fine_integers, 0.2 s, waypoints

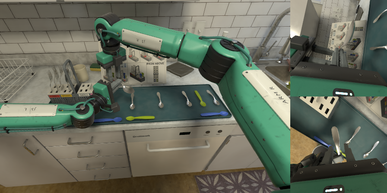R 657 105 1116, 7 7 -100, 71 -71 0, 32. L 629 84 1102, 87 -49 1, 1 -1 -100, 2. Base. Head -3 41. Camera 141 -3 1446, 75 -4 -66, -6 -100 0
65698,10511,111567,-28658,-11900,-1420,3178,62896,8386,110189,-9168,15697,-15878,217,0,0,0,-573,7189

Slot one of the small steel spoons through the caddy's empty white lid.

68287,8314,112175,-29578,-9783,-1263,2878,61614,9233,110177,-10209,15024,-16285,0,-11,9,1,-565,7187
